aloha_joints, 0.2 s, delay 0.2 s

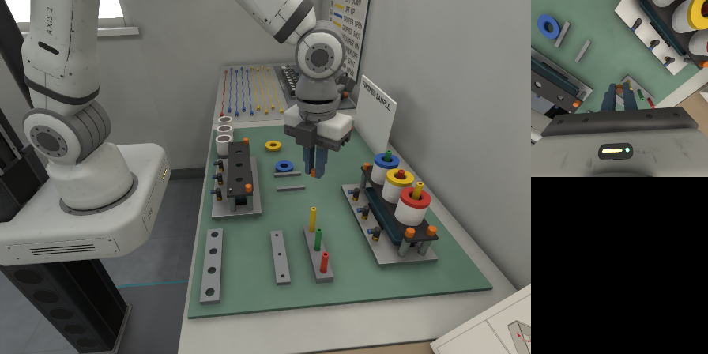R joints 11 21 112 4 46 -60, 536 -81 975, 4 4 -100, 73 -69 0, 13. Torso joints 488. Base. Camera 416 -538 1302, 4 80 -59, 100 -7 -3
[0.190, 0.360, 1.952, 0.063, 0.796, -1.045, 0.11, 0.488, 0.000, 0.000, 0.000]

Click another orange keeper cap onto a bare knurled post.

[0.183, 0.197, 2.284, 0.076, 0.633, -1.055, 0.00, 0.488, 0.000, 0.000, 0.000]
